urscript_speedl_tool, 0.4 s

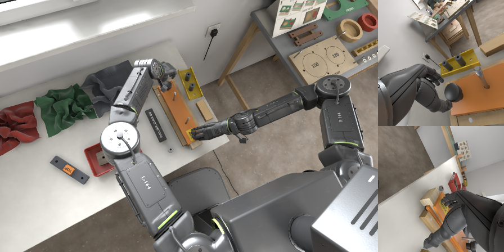R 189 811 207, -22 92 32, -88 -4 -48, 81, tips 13 -10 103, 19 88 104, 3 89 106, -10 90 102, -24 88 86. L 23 784 430, 0 100 -1, -69 -1 -73, 44, tips 12 -11 104, 18 -67 105, 4 -68 105, -11 -68 102, -23 -70 92. Base. Camera 866, 14 95 27, 99 -15 0

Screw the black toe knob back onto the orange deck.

speedl(in_tool([0.000, 0.000, 0.000, 0.00, 0.00, 0.00]), a=5) # right
rq_move(28) # right
set_thumb([0.000, 0.000, 0.000]) # right
set_index([-0.003, 0.001, 0.000]) # right
set_middle([0.000, 0.000, 0.000]) # right
set_ring([0.000, 0.000, 0.000]) # right
set_little([0.000, 0.000, 0.000]) # right
speedl(in_tool([0.041, 0.034, 0.002, 0.02, -0.01, -0.27]), a=5) # left
rq_move(114) # left
set_thumb([0.003, 0.001, 0.000]) # left
set_index([0.000, 0.000, 0.000]) # left
set_middle([0.000, 0.000, 0.000]) # left
set_ring([0.000, 0.000, 0.000]) # left
set_little([0.000, 0.000, 0.000]) # left
set_base([0.000, 0.000, 0.000])
